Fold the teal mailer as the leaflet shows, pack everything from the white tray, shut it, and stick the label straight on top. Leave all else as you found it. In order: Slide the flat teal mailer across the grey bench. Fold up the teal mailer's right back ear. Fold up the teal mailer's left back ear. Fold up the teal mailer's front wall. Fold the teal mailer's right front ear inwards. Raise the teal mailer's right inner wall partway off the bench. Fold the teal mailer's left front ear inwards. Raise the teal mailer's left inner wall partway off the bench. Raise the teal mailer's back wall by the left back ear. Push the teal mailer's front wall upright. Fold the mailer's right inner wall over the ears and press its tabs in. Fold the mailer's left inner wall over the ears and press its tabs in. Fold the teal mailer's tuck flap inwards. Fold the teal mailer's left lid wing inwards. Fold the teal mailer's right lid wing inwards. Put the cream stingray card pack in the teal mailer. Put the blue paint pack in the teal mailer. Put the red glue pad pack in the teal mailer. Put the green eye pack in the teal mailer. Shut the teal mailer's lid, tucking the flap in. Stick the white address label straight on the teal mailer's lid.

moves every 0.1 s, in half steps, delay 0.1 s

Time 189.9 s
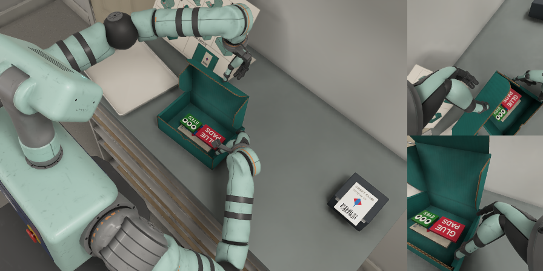C558 R529756401456581538566500575061t513490603i513589604m505537562e521747298 L529713429467590472432457441044t513489605i518433605m504432605e454677434

R496512501 L493522497
R496506501 L493522497
R496506501 L492522496
R497510502500500500500 L493522493
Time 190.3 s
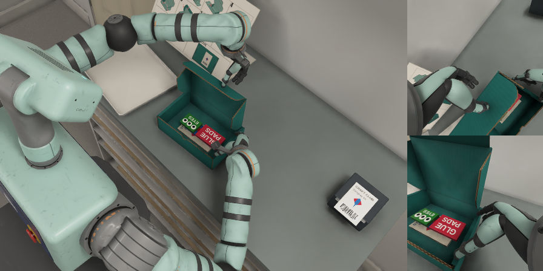C558 R528758401456581539566500575061t514489603i513589604m505537562e520747297 L528719429467590472432457441044t513489605i518433605m504432605e453680436

R497514502 L480518478502500499500t500499499
R496516501t497501500 L464514462503500498500
R494516502i498499500 L457514459505500494500
R495516503t494501500 L456516458508500490500
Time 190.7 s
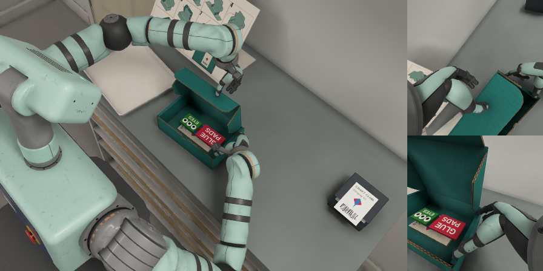C558 R529759401455581539566500575062t517488603i515590603m505537562e519747297 L523723422469591474431459440043t513488604i518433605m504432605e450683440

L457520457511500485500
Rt493502500i497498500 L461524459515500482500
Rt492503500i496498500 L466526465519500479500t500501501
Rt491503500 L468530469522500475500
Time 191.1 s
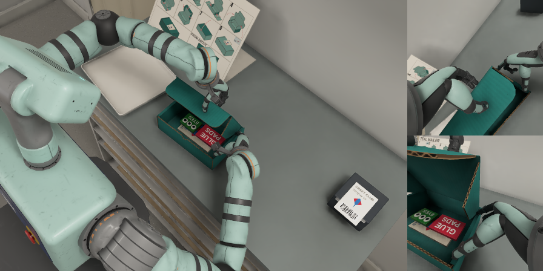C558 R529759401456581539566499575063t517488603i515590603m505537562e519748297 L515728413481597484427475437043t513488604i518432605m504432605e443685446

Ri496497500 L473532472522500475500t500502501e490524507
Rt490504500i496496500 L477530477522500475500e496526501
Ri496494501 L484528484522500475500
Rt489505501i496492502 L489526491523500474500
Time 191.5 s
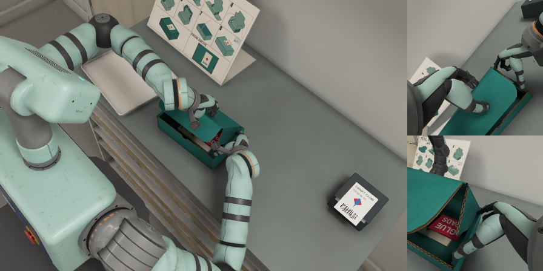C558 R528759402456581539566500575063t516487602i514590603m505537562e519747298 L510735408501600501424502434045t513490605i518432605m504432605e441690448

Rt489506501i496490503 L493526493523500474500
Rt488506501i496488503 L495526496523500474500t500499500
Ri496486503 L497524500523500474500
Rt488507501i496485503 L500524500523500474500t500498499
